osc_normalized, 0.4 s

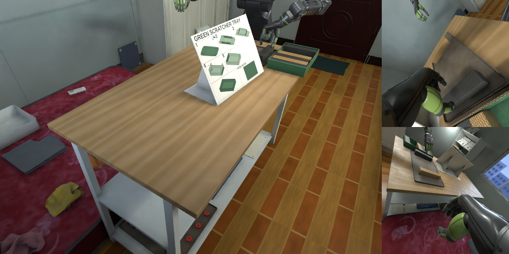R 378 -398 926, 10 13 -99, 69 70 16, 36, tips 15 21 124, 21 72 125, 4 72 125, -12 73 122, -27 74 109. L 545 267 862, 31 -4 -95, 7 100 -1, 29, tips 15 -16 125, 15 -78 125, 7 -43 74, -10 -40 66, -21 -39 60. Base. Camera 1966 592 1384, -67 -39 -63, -50 87 0

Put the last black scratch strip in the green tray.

[0.002, 0.000, -0.001, 0.000, 0.000, 0.000, 0.25, 0.000, 0.000, 0.000, 0.000, 0.000, 0.000, 0.000, 0.000, 0.000, 0.000, 0.000, 0.000, 0.000, 0.000, 0.000, 0.003, 0.005, -0.168, 0.000, 0.000, 0.000, 0.35, 0.000, 0.000, 0.000, 0.000, 0.000, 0.000, 0.000, 0.000, 0.000, 0.000, 0.000, 0.000, 0.000, 0.000, 0.000, 0.000, 0.000, 0.000]
